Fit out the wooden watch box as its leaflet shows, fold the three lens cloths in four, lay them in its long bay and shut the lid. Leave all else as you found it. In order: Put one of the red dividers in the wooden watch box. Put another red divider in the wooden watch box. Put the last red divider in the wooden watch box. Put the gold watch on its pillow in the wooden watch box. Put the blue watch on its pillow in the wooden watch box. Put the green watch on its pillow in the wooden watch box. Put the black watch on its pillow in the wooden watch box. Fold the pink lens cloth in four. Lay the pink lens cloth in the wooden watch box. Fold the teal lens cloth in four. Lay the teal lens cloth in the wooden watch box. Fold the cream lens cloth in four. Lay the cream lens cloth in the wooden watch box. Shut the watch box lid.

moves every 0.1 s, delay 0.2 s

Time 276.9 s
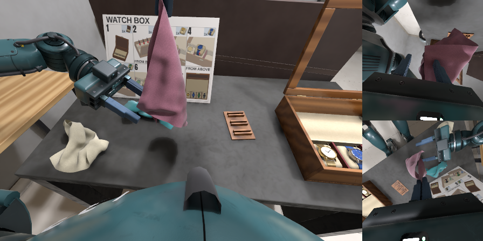C548 R493517327481598491409486540001e561496298 L481559310584542465538500592056e380522281 E506549

hold
hold
L500500500500500500460
L500500500500500500460
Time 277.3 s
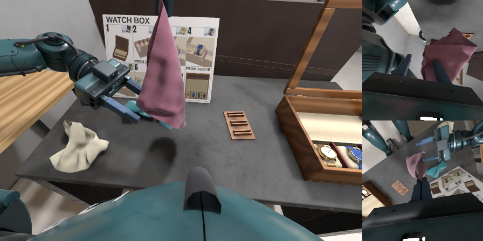C548 R493517327481598491409486540001e561496298 L481559310584542465538500592056e380522281 E506549

L500500500500500500460
L500500500500500500460
L500500500500500500467
hold
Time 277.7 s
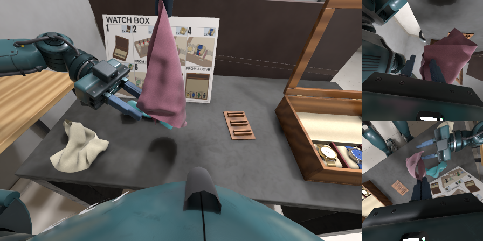C548 R493517327481598491409486540001e561496298 L481559310584542465538500592033e380522281 E506549

hold
hold
hold
hold
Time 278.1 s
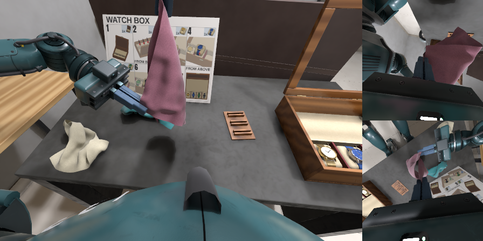C548 R493517327481598491409486540001e561496298 L481559310584542465538500592002e380522281 E506549

hold
hold
hold
hold
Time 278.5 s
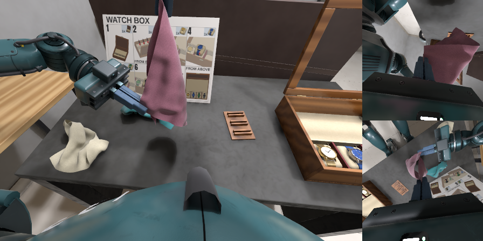C548 R493517327481598491409486540001e561496298 L481559310584542465538500592001e380522281 E506549

hold
hold
hold
hold
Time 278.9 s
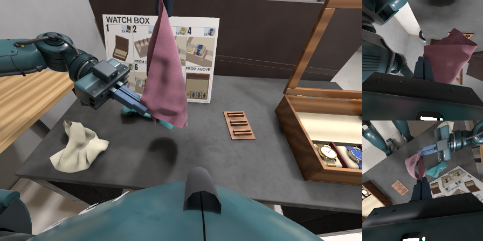C548 R493517327481598491409486540001e561496298 L481559310584542465538500592001e380522281 E506549

hold
hold
hold
hold
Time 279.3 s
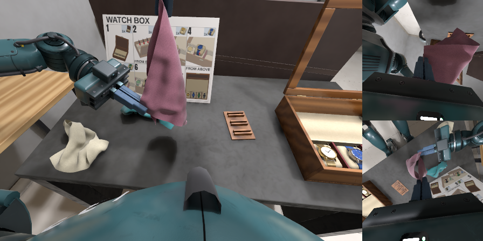C548 R493517327481598491409486540001e561496298 L481559310584542465538500592001e380522281 E506549

hold
hold
hold
hold
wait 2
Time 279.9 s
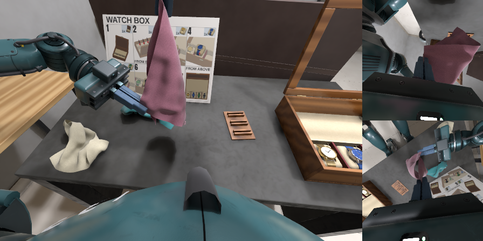C548 R493517327481598491409486540001e561496298 L481559310584542465538500592001e380522281 E506549

hold
hold
hold
hold
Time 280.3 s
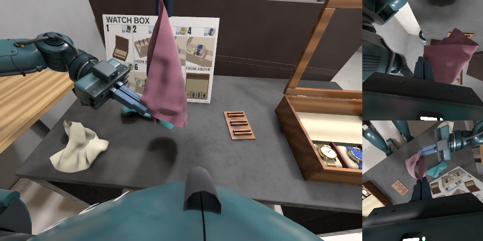C548 R493517327481598491409486540001e561496298 L481559310584542465538500592001e380522281 E506549

R503502498500503499500 L498498500501499502500
R506504494500506499500 L496495500502498505500
R510505490499509500500 L494491499503498507500
R512506489498512500500 L493489498503498509500
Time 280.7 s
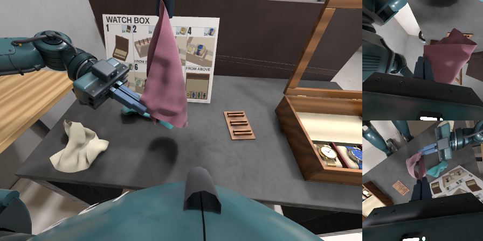C548 R494518326481598492410487542001e562496298 L480558310583544466537500593001e379522280 E506549

R512507488498513500500 L493489498503497510500e499487492
R512507487499513500500 L492489499503497510500e499485491
R513507488499513500500 L492489499503497510500
R513507488498513499500 L492488498504497510500
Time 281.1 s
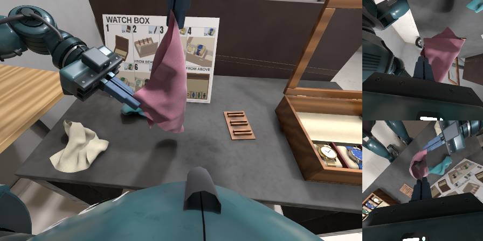C548 R498521321480598493419487557001e570497297 L477554310578556472534501594001e378518277 E506549

R512507488498513499500 L493488498504497510500
R512507487498513499500 L492488499503497510500
R513507488499513500500 L492489499503498510500
R513507488499513500500 L492490499503497510500
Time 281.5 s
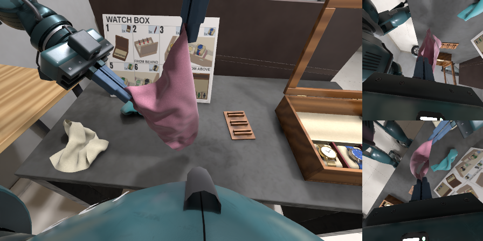C548 R504524316480598495432490572001e579497295 L474548309569569478529501596001e378512274 E506549

R511507489498513500500 L493491498503497510500
R509508489498513499500e514497492 L494492497503497509500
R508509490498513500500e513496492 L496495497503497509500
R507508490498513500500 L496497496502497509500
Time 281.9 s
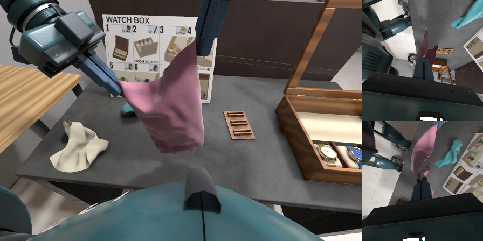C548 R509527311479598497447492584001e587497292 L471544308559579484525501597001e379508272 E506549

R507509491498513500500 L497498496502498509500e504493501
R506509491499513500500 L497497496502498509500e504496503
R506509491499513500500 L496497496502497509500
R506509491498513500500 L496497496502497509500
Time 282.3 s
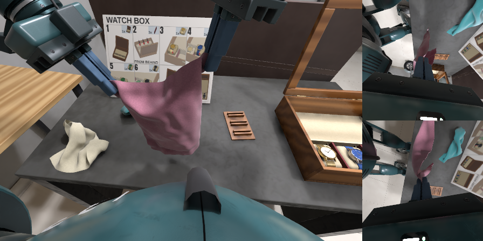C548 R512531307479598498464494593001e592497289 L469543307549587489522500598001e381504271 E506549

R506509491498513500500 L497497496502497509500
R506509491498513500500 L497498496502497509500
R506509491498513500500 L497498495502497509500
R506509491499513500500 L496497495501497508500
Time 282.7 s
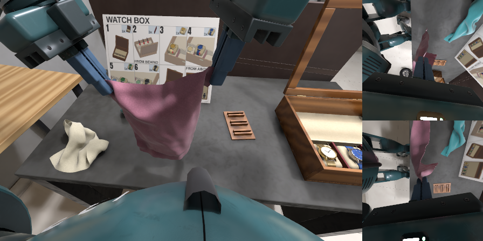C548 R514535303479598500483496598001e596497286 L468541305537593493517500599001e383500271 E506549

R506508492499512500500 L496497496501497508500
R505507492499510500500 L497497497502498507500
R504505494499508500500 L498498498502499506500
R503504496499506500500 L498499498501499504500
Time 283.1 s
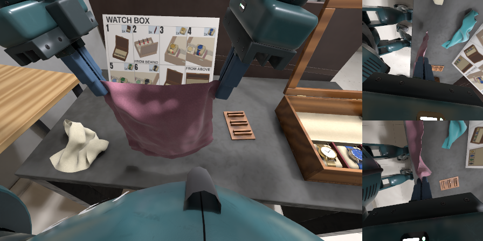C548 R517539299479598502501499600001e600496284 L466540303526597497513500599001e386495271 E506549

R502502498499504500500 L499499499500499502500
hold
hold
hold
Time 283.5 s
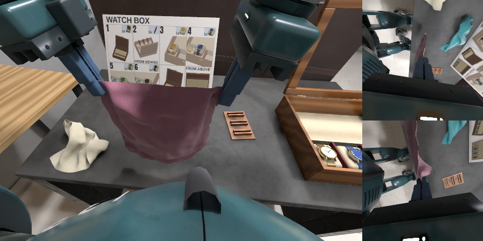C548 R518540298479598502509500600001e602496282 L466540302521598498512499599001e387493271 E506549

hold
hold
hold
hold
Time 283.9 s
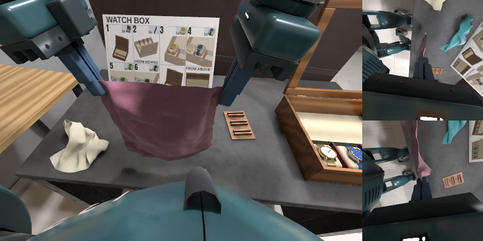C548 R518540298479598502509500600001e602496282 L466540303521598498512499599001e387492271 E506549

hold
hold
hold
hold
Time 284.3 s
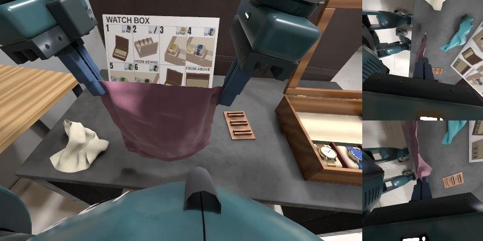C548 R518540298479598502509500600001e602496282 L466540303521598498512499599001e387492271 E506549

hold
hold
hold
hold
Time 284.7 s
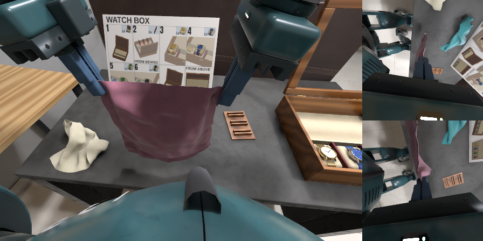C548 R518540298479598502509500600001e602496282 L466540303521598498512499599001e387492271 E506549

hold
R500503498 L500503498
R500506495 L499506496
R500509493e502499498 L499510494
R499512491 L499512492
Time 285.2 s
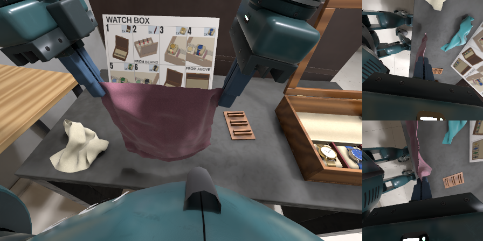C548 R518541297479598502509500600001e602497282 L466541302521598498512499599001e387493271 E506549

R500513491 L498513492e495508501
R500513491 L498512493e494512503
R500512493 L499512495e495511504
R500512496 L499513497e497507502
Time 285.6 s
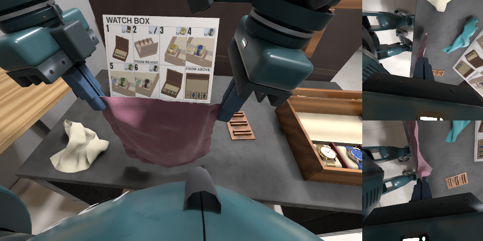C548 R518546294479598502509500600001e603497282 L465546299521598498512499599001e385495270 E506549

R500513500 L500513500
R500513503 L500513503
R501512506 L501512507
R501511509 L501511509
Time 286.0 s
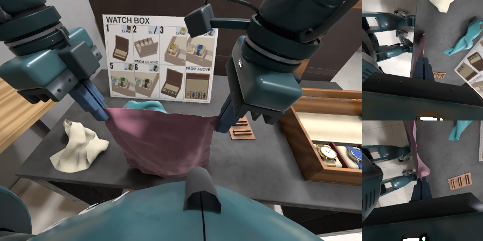C548 R518551292479598502509500600001e603499282 L465551298521598498512499599001e384498271 E506549

R501510512 L501510512
R501510514 L501509514
R502509516 L501509515
R502509516 L502509516
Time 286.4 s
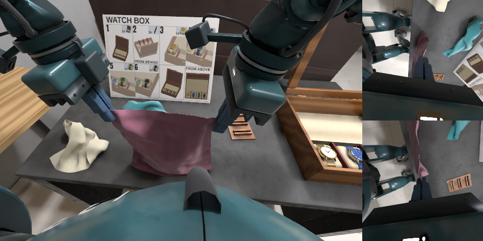C548 R518556297479598502509500600001e603501284 L465556302521598498512500599001e385499274 E506549

R502510516 L502510516
R501512516 L501512516
R501513517e498505504 L501513517
R501514517 L502514517
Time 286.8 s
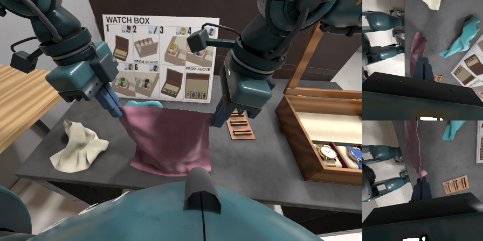C548 R519560304479598502509500600001e603505286 L466560309521598498512500599001e387500278 E506549

R502514517 L502514516
R502514517 L502514517
R502515518 L502515517
R502515518 L502515516
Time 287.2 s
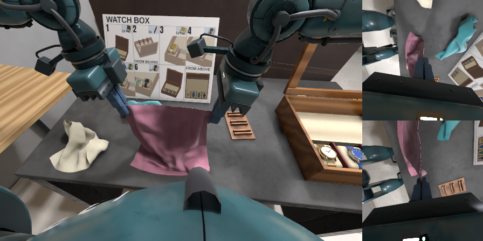C548 R520566311479598502509500600001e602507288 L466566316521598498512500599001e389501283 E506549

R502515517 L501514516e507501509
R501514517 L501514517
R501514517 L502515517
R502514517 L502515516
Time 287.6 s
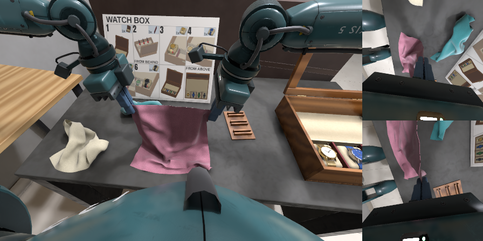C548 R520573318479598502509500600001e601512291 L467572323521598498512500599001e392503287 E506549

R502513516 L502513515
R501512514 L501511514
R501510511 L501509511
R501507507 L501507507
